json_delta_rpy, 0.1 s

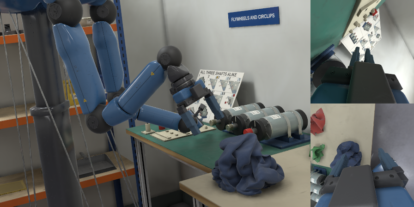R 506 -306 260, 43 -9 -90, -65 -72 -24, 94. L 403 503 87, 16 98 -13, -60 20 77, 19. Camera 595 -1547 562, -19 97 -18, 98 17 -11

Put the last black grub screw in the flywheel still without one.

{"left": {"position": {"x": -4.1, "y": 8.1, "z": -0.5}, "rotation": {"roll": -3.6, "pitch": -7.0, "yaw": 5.1}}}
